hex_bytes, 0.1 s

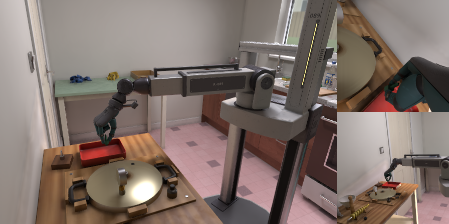R -242 448 857, 1 100 -1, -72 0 -69, 0, tips 17 37 121, 16 64 122, 7 33 70, -8 29 64, -17 31 56. Base. Camera 1413, 1 35 94, 100 -3 0

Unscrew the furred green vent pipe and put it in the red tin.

6EF7DC8307FF800818FFF800800800800800800800800800800800800800800800800800800
